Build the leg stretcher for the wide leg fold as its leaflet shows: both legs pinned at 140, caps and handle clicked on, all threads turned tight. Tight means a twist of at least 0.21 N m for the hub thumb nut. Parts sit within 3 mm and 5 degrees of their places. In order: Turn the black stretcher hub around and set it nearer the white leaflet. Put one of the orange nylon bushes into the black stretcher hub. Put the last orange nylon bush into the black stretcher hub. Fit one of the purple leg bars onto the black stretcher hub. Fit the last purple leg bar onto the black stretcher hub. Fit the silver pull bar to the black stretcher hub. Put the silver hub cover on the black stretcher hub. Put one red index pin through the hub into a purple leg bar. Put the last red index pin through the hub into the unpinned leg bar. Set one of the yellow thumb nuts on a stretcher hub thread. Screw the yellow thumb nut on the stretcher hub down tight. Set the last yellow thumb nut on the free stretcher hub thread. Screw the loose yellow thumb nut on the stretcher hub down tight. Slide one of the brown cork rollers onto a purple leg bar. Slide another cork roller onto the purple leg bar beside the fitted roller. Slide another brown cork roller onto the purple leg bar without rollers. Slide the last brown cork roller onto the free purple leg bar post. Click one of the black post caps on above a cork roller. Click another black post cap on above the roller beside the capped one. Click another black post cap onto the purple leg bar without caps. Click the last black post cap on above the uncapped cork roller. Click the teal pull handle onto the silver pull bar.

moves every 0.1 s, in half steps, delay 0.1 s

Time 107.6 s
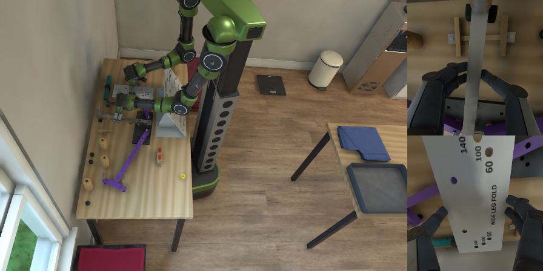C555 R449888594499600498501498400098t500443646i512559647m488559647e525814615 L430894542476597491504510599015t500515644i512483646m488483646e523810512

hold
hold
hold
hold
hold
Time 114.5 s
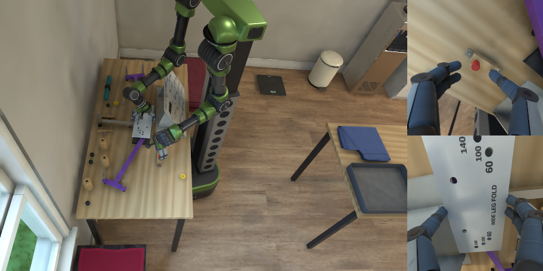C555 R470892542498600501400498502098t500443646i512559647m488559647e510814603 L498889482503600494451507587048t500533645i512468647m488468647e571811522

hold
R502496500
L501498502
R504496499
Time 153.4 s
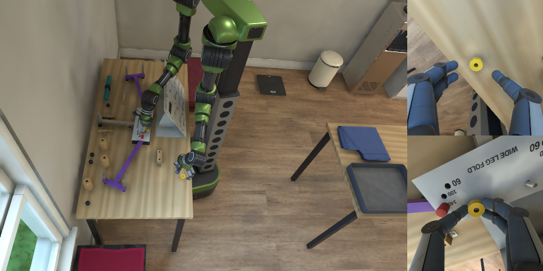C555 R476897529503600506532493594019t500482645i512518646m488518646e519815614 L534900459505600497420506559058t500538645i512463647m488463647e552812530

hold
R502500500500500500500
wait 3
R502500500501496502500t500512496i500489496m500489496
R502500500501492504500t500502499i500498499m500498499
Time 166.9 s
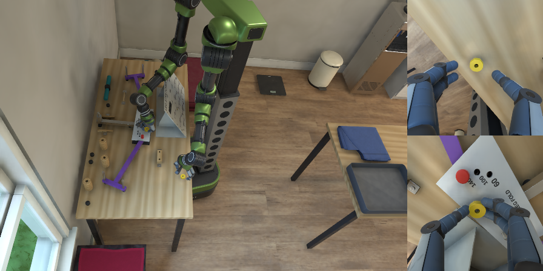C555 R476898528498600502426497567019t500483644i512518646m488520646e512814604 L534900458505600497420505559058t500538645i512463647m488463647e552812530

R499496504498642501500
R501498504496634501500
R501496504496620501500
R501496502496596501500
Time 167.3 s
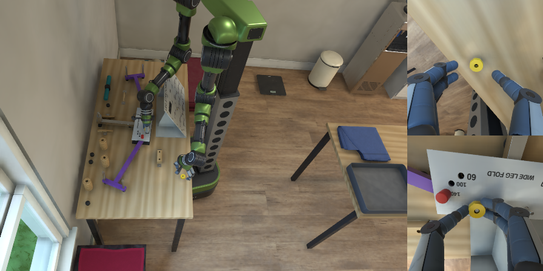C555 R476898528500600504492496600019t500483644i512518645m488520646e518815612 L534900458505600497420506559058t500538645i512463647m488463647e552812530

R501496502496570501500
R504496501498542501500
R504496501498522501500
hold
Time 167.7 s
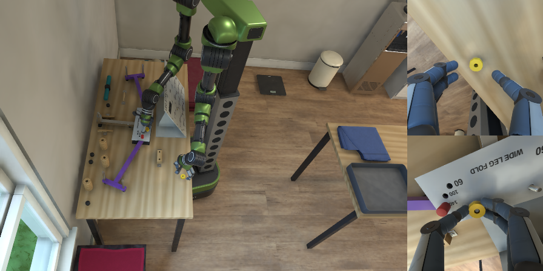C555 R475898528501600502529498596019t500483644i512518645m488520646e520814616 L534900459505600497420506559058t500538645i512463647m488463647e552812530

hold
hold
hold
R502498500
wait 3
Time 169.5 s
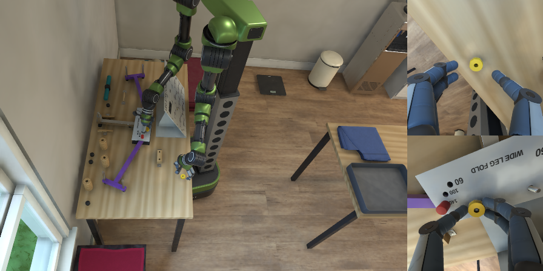C555 R476897529500600502523498597025t500479644i512521646m488522646e520814616 L534900459505600497420506559058t500538645i512463647m488463647e552812530

R504496501500408500500t500499499i500501499
R504498501500388500500
R502498500498374500500
R504498501498364500500
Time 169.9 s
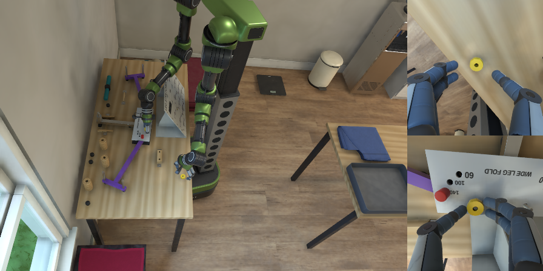C555 R476897529499600503479497598029t500477644i512523646m488524646e519815613 L535900459505600497420506559058t500538645i512463647m488463647e552812530

R502498500499360498500
R503498503500358498500t500498501i500502501
R503498503500358498500t500497502m500501500
R503498505500358498500t500496502i500503501
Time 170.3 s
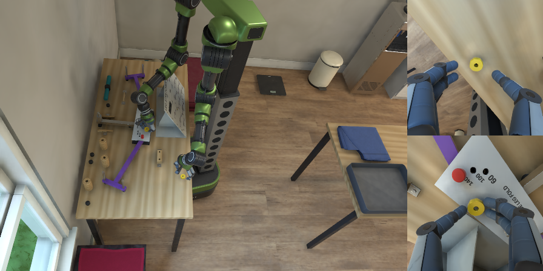C555 R477897529498600501418497557029t500477643i512523645m488525646e512814604 L534900459505600497420506559058t500538645i512463647m488463647e552812530

R503498505502358499500
R501498504502358500500
R501496504502358500500
R501498504502358499500
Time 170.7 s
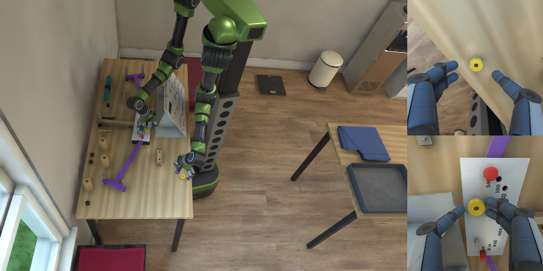C555 R477897530497600500401497483035t500474645i512525646m488525646e506813595 L534900459505600497420506559058t500538645i512463647m488463647e552812530

R501498504502358499500
R499498504502358499500
R499498504502358500500
R499498504502358500500
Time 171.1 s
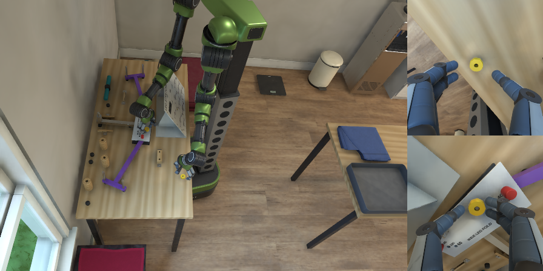C555 R476897530498600498442497419035t500474645i512526646m488525646e505811588 L534900459505600497420506559058t500538645i512463647m488463647e552812530

R499498504502360500500
R500500502502368500500
R500500502501380502500
R500502502501404502500
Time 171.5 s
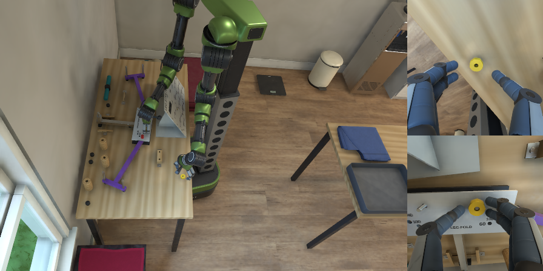C555 R476897530500600497514497401035t500474645i512526646m488525646e509812589 L534900459505600497420506559058t500538645i512463647m488463647e552812530

R500502502501430502500
R500502502502458500500
hold
R501500502
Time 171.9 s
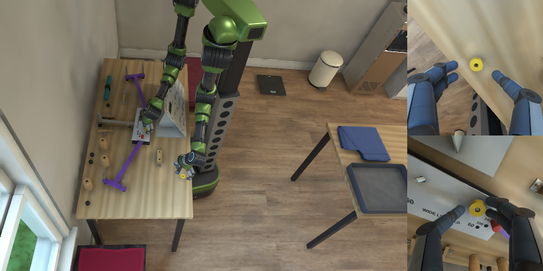C555 R475897530500600498556499417035t500474645i512526646m488525646e511813593 L535900459505600497420506559058t500538645i512463647m488463647e552812530

hold
hold
hold
R501500502500502500500t500505500i500492500m500492500
R501500502500506500500i500490500m500491500
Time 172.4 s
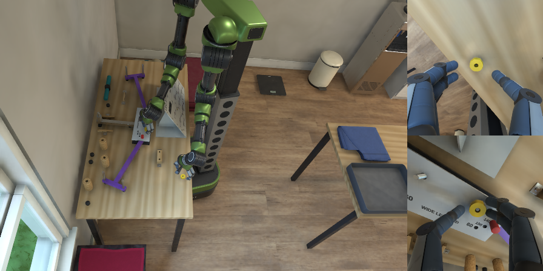C555 R475898530500600499558499419035t500474645i512525646m488525646e512813594 L535900459505600497420506559058t500538645i512463647m488463647e552812530

R502500500500512500500t500505500i500495500m500496500
R501500502500520502500t500505500i500501500m500501500
R501500504500534502500t500502500i500498500m500499500
R501498504498550500500t500507498i500492498m500492498
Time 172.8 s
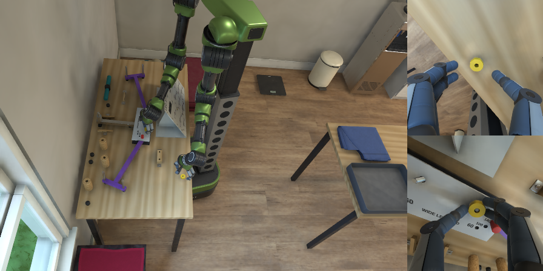C555 R476898530500600499553499415025t500480645i512521647m488522647e511813593 L535900458505600497420505559058t500538645i512463647m488463647e552812530

R501498502498572500500t500518492i500482494m500481494
R501498502498592500500t500529484i500474489m500473489
R501498502500612500500i500475489
R503498503500626500500t500526486
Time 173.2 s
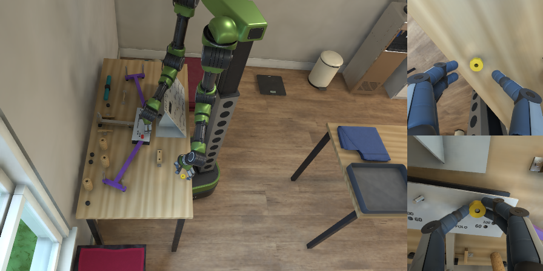C555 R476898530499600497517498401019t500483644i512519647m488520647e509812590 L535900459505600497420505559058t500538645i512463647m488463647e552812530

R504498501500636498500t500525487
R502498500500642498500
R502498500500644498500
R502498500500644498500i500476490
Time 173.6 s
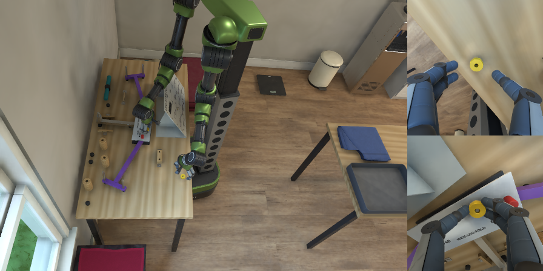C555 R477898530498600498447497415019t500483644i512519646m488520647e506811588 L535900459505600497420505559058t500538645i512463647m488463647e552812530

R502498500500644498500
R502498500500644498500
R500498500499644498500
R500498502499644498500
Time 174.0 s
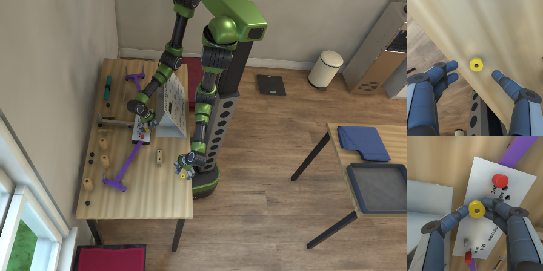C555 R477898529497600500403497476019t500483644i512518646m488520647e505812592 L535900458505600497420505559058t500538645i512463647m488463647e552812530

R500498502498644500500
R500498502498644500500
R500498502498644500500
R500498502496644499500
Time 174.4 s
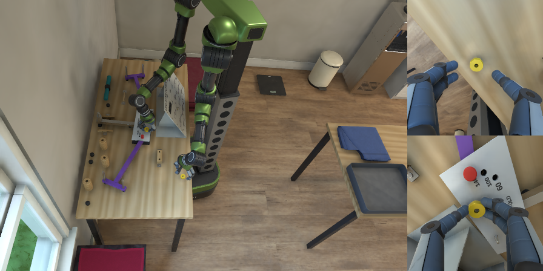C555 R477898529497600502414497551019t500482644i512518646m488519646e510814601 L535900458505600497420505559058t500538645i512463647m488463647e552812530

R500498502496644499500
R500498502496644499500
R500498502496634499500
R501498502496622501500
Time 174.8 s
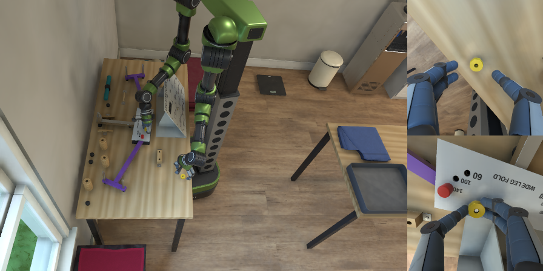C555 R476898528500600503475497597019t500482644i512517646m488519646e517815611 L534900459505600497420506559058t500538645i512463647m488463647e552812530

R501496502496596501500
R502496500496570501500
R502496500498542501500
hold
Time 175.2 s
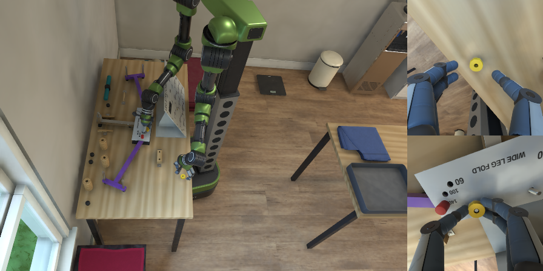C555 R476898529501600502526498597019t500482644i512517646m488519646e520814616 L534900459505600497420506559058t500538645i512463647m488463647e552812530

hold
hold
hold
hold
Rt500514495i500488496m500488496
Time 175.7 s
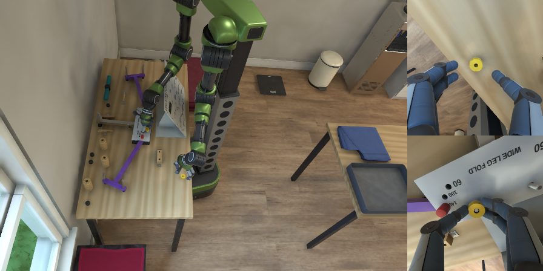C555 R476898529501600502531498595019t500482644i512517646m488519646e520814616 L534900459505600497420506559058t500538645i512463647m488463647e552812530

R504496501500496500500t500499500i500499500m500499500
R504496501500488500500t500499500i500501500m500501500
R504496501500480500500t500498500i500502500m500503500
R502494500498466500500t500498500i500504500m500504500
R504494501500450500500t500495500i500507500m500505500
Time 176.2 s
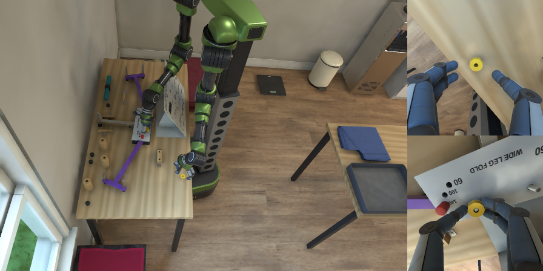C555 R476898529501600502525498597025t500479645i512520647m488521647e520814616 L534900459505600497420506559058t500538645i512463647m488463647e552812530

R504494501500430502500t500493500
R504498501500410502500t500496501
R504498501500388500500i500501500
R502498500500372500500
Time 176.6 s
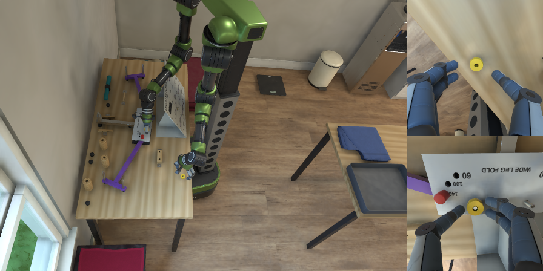C555 R477897529499600503487497599036t500473645i512526647m488525647e520815615 L535900459505600497420506559058t500538645i512463647m488463647e552812530

R502498500499362498500
R502498500499360498500
R504498501499358498500
R503498503500358498500
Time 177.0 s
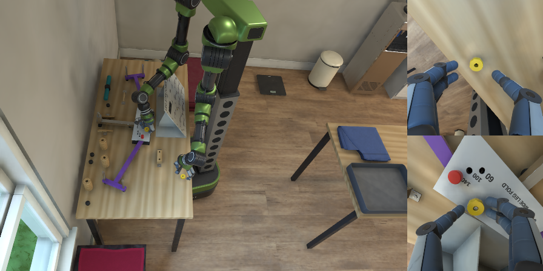C555 R477897529498600502424497565036t500473646i512526647m488526647e514814607 L534900459505600497420506559058t500538645i512463647m488463647e552812530

R503498503500358500500
R501498504502358500500
R501498504502358500500
R501496504502358499500
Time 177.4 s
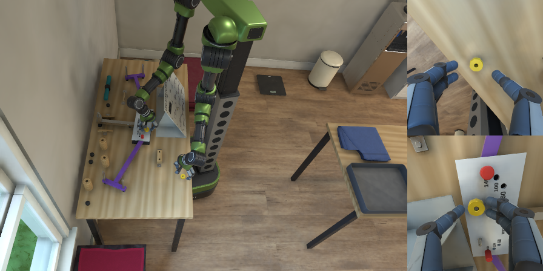C555 R477897530497600500400497493036t500473646i512526647m488526647e508813597 L534900459505600497420506559058t500538645i512463647m488463647e552812530

R501498504502358499500
R501498504502358499500
R501498504502358500500
R501498504502358500500
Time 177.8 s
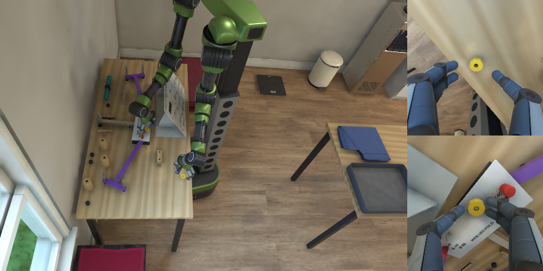C555 R476897530498600498434497425035t500473646i512526647m488526647e505811589 L534900459505600497420506559058t500538645i512463647m488463647e552812530

R499498504502358500500
R499498504504360501500
R498500501504368501500
R498500501502382500500
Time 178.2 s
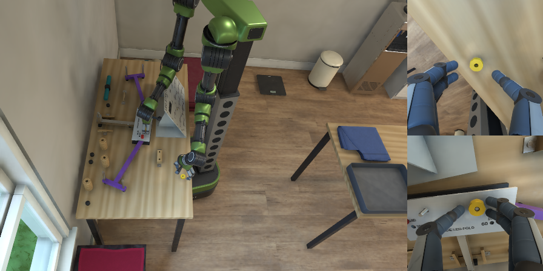C555 R476897530499600497505497400035t500473646i512526647m488526647e508811588 L535900459505600497420506559058t500538645i512463647m488463647e552812530

R499502504502406500500
R500502502500430502500
R501502502500458502500
hold
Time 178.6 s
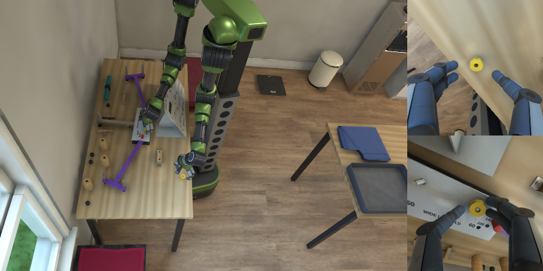C555 R475898530500600498553498415035t500473646i512526647m488526647e511813593 L535900459505600497420506559058t500538645i512463647m488463647e552812530

hold
R501500502
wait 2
R501500502500502500500t500505500i500494500m500494500
R501500502500506500500
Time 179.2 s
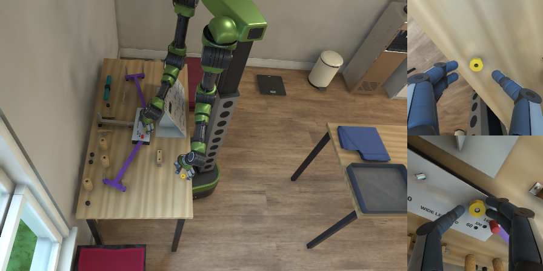C555 R476898530500600498558498419035t500473646i512526647m488526647e512813594 L534900459505600497420506559058t500538645i512463647m488463647e552812530

R501500502500512500500t500505500i500494500m500494500
R501498502500520500500t500505500i500494500m500499500
R501498502500534500500t500501499i500498499m500498499
R501500502500548500500t500508497i500492497m500491497
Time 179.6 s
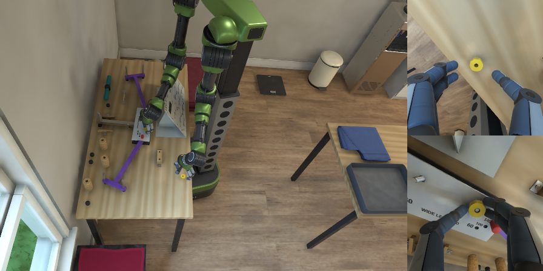C555 R476898530500600498554498416025t500479646i512521647m488522647e511813593 L535900459505600497420505559058t500538645i512463647m488463647e552812530

R501500502500570500500t500518492i500485494m500483494
R501500502500590500500t500527486i500477490m500475490
R501498502500612500500t500529484i500475489m500473488
R501498502500628500500i500475489m500472488
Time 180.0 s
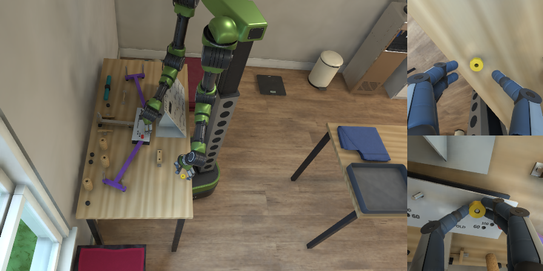C555 R476898530499600498524498403020t500483644i512518646m488521646e509812590 L535900459505600497420505559058t500538645i512463647m488463647e552812530

R501496502500638500500
R501496502500642498500
R501496502500644498500
R501496502500644498500
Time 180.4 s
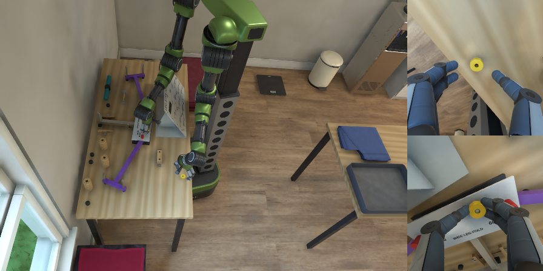C555 R477898530498600498455497411019t500483643i512518646m488520646e506811588 L535900458505600497420505559058t500538645i512463647m488463647e552812530

R500498502500644498500
R500498502500644498500
R500498502499644498500
R500496502498644500500
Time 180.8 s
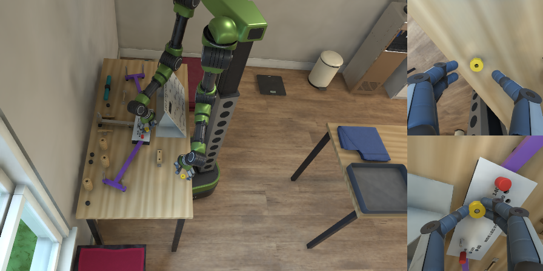C555 R477898529497600500406497467019t500483643i512517646m488520646e505812592 L535900458505600497420505559058t500538645i512463647m488463647e552812530

R500498502498644500500
R501498502498646500500
R501498504499646498500
R501496504496646499500
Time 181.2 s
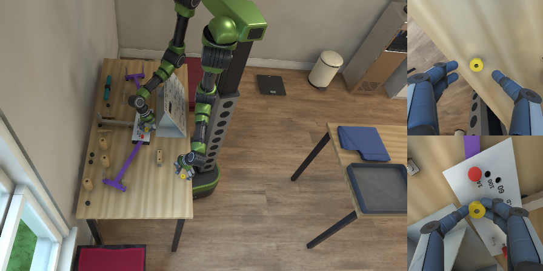C555 R477898528497600502409497542019t500483643i512517646m488520646e510814601 L534900458505600497420505559058t500538645i512463647m488463647e552812530

R501498504496644499500
R501498504496642499500
R501496504496634499500
R501496504496620499500
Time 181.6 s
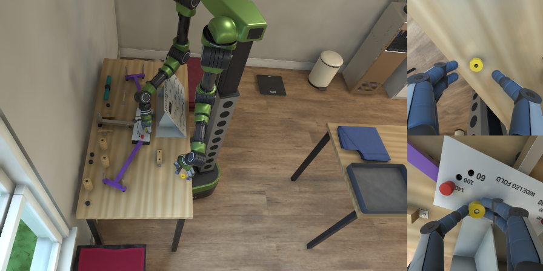C555 R476898528499600503466497594019t500483643i512517646m488520646e517815611 L534900458505600497420506559058t500538645i512463647m488463647e552812530

R501496502496596501500
R504496501496570501500
R504496501498542501500
R504496501498522501500
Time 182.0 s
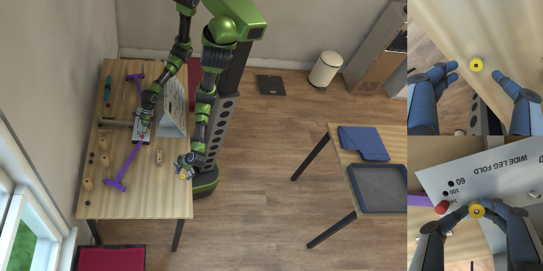C555 R475898529501600502522498597019t500482643i512516646m488519646e520814616 L534900459505600497420506559058t500538645i512463647m488463647e552812530

hold
hold
hold
hold
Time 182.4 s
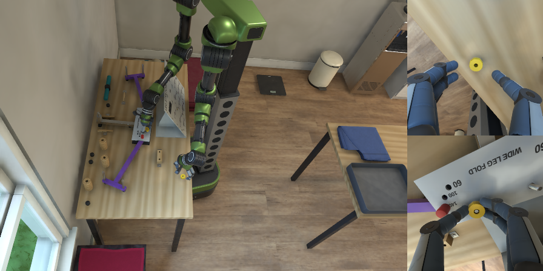C555 R475898529501600501531498595019t500482643i512516646m488519646e520814616 L534900459505600497420506559058t500538645i512463647m488463647e552812530

R502498500500500500500
hold
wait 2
R502498500
hold
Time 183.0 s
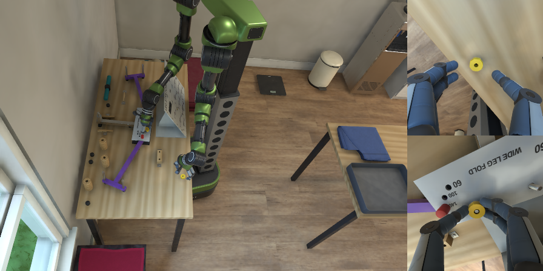C555 R475898529501600502531498595018t500482643i512516646m488519646e520814616 L534900459505600497420506559058t500538645i512463647m488463647e552812530

hold
hold
R502498500500500500500
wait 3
R504498501500498502500t500524489i500481492m500478491
R504496501498496501500t500509497i500493498m500491498
R506496501498490500500t500499500i500501500m500501500
R504494501498482500500t500498500i500502500m500502500
